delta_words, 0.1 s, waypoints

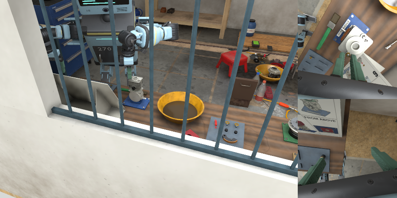R -552 679 1190, -1 100 1, -100 -1 0, 110. L -109 668 1110, 0 100 -1, 8 -1 -100, 15. Base. Camera 846, -1 60 80, 100 1 0

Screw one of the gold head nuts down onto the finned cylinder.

R right 0 tipnear 1 L right 1 near 2 ccw 26
